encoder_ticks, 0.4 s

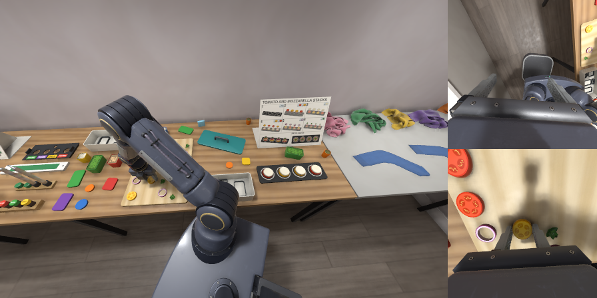R joints -4 50 -23 95 -3 34 61, 490 -284 791, -1 0 -100, -93 -36 0, 43. L joints 68 -14 66 81 -8 103 -5, 335 271 1249, 0 0 -100, 0 -100 0, 110. Torso joints 517. Base. Head -70 52. Camera -2 -71 1523, 21 -58 -79, -94 -34 0
2007,2621,1784,3125,2010,2431,2740,43,2822,1894,2793,2974,1958,3222,1992,110,517,0,0,2048,1250,2639

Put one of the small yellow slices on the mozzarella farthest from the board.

1997,2573,1773,3149,2002,2455,2733,42,2821,1893,2792,2974,1959,3222,1991,110,517,0,0,2048,1251,2638
